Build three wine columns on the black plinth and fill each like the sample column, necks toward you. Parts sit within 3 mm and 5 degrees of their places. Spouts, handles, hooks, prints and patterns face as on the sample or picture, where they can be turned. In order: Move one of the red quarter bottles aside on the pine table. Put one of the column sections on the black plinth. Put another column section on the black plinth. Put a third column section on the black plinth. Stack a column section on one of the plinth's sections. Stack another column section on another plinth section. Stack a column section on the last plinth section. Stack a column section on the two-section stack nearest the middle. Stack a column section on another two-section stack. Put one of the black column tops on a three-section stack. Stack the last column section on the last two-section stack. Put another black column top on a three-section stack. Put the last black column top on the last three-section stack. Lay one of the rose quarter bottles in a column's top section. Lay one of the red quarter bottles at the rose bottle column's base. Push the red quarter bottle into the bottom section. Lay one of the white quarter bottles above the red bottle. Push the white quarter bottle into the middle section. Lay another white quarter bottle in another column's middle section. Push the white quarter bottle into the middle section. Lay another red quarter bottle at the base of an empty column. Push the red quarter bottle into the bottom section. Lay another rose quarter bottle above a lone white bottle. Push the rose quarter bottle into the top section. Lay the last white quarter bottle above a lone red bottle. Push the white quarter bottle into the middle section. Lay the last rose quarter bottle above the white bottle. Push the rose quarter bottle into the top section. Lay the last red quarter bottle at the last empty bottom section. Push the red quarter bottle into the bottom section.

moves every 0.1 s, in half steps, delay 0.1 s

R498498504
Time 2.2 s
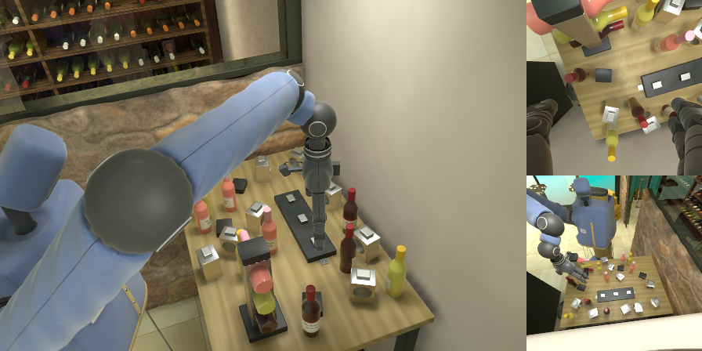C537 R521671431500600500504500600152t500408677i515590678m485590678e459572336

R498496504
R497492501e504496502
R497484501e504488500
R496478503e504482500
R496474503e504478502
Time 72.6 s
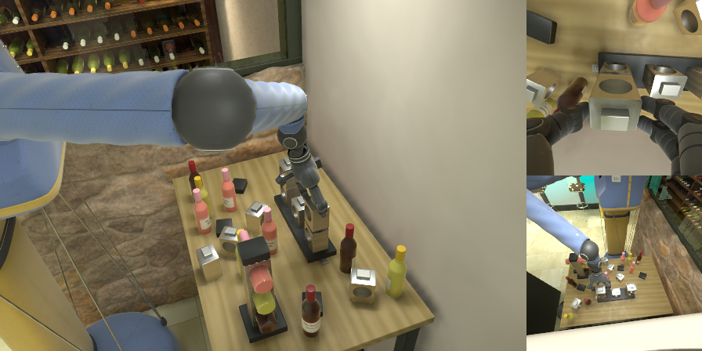C537 R525700474524597508469500595062t500458676i515542678m485542678e477565376

R496506501
R496506501
R498504501
R498502501
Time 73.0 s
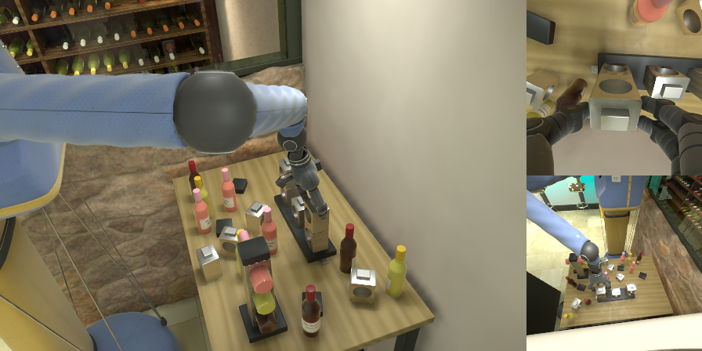C537 R525702474524597508469500595062t500458676i515542678m485542677e477566376

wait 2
R498502501t500517496i500487498m500487498
R498504501t500506499i500496500m500496500
Rt500499500i500501500m500501500
Rt500498500i500502500m500502500
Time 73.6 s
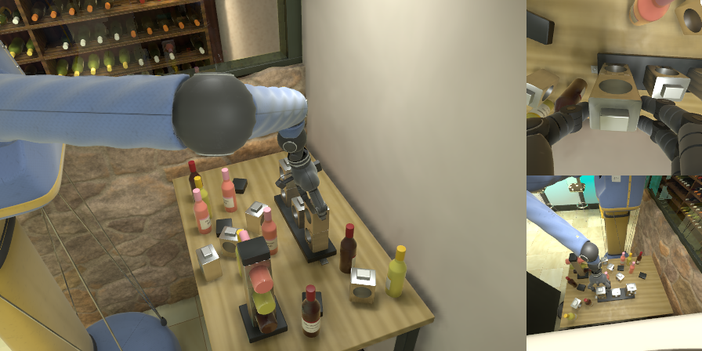C537 R525702474524597508469500595063t500457676i515542678m485542677e477566376

Rt500497500i500503500m500503500
Rt500497500i500504500m500504500
Ri500502500m500502500
R496480501t500491500i500509500m500509500
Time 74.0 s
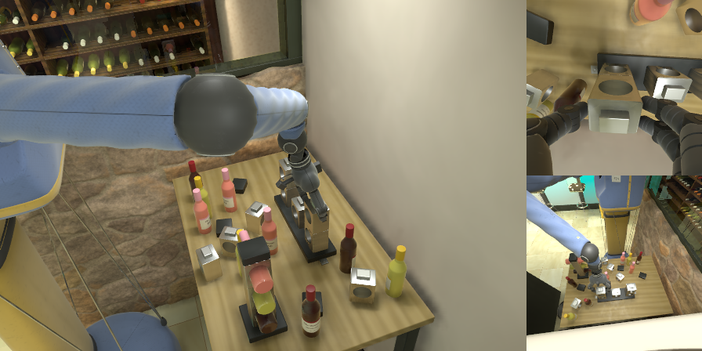C537 R525704474524597508469500595070t500453676i515546678m485546677e477567376

R496458501t500489500i500510500m500510500
R487444501e494470490
R474444497499498502500m500504500
R452450493496498505500
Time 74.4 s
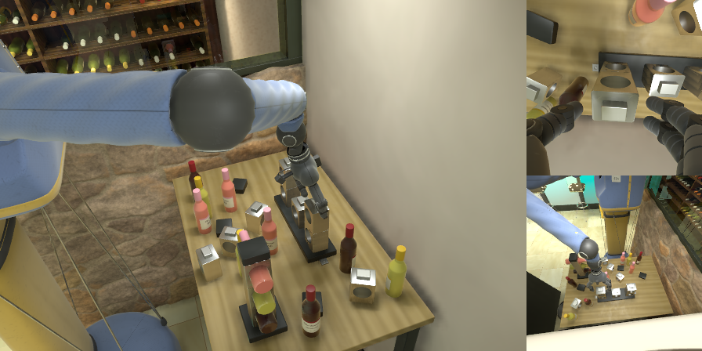C537 R524695474524597508469500595090t500443676i515555678m485555678e476560373

R425458487496498507500
R407468483496498505500e487478472
R400480479496498507500e489484474
R396488479496496507500e490494476
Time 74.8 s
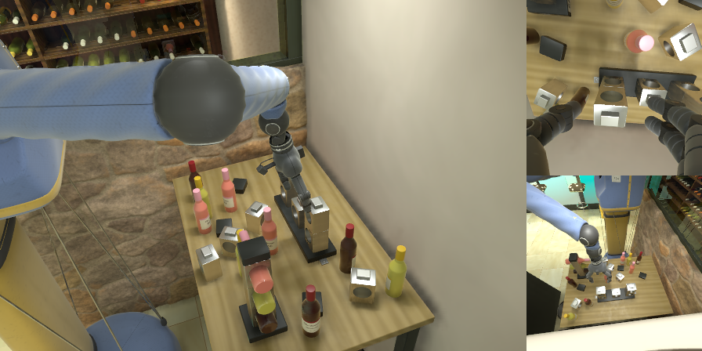C537 R507687470521598506467501595091t500442676i515556678m485556678e473555368

R394496479495496509500e490498475
R396504477495496509500e493504481
R396508477495496509500e495508482
R396516477497496512500e496514486
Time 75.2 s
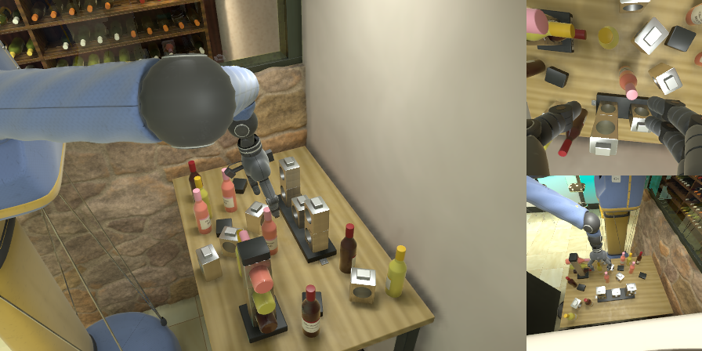C537 R485687465516599504464502593091t500442676i515556678m485556678e471555363

R399526476497496512500e497520489
R400534478497494512500
R403538481497494510500
R407546483497494510500e504540501
